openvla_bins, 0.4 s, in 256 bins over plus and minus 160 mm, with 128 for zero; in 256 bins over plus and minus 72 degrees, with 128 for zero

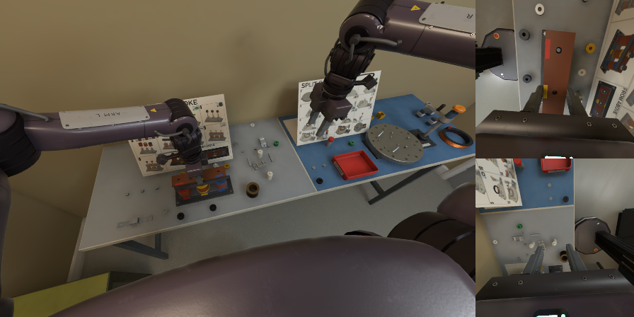R 247 -100 555, 0 57 82, 24 80 -55, 43. L -145 62 657, 0 57 82, -23 -80 55, 44. Base. Camera 712, 0 -57 -82

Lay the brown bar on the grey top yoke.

128 128 128 128 128 128 100 128 136 141 128 128 128 76 128 128 128
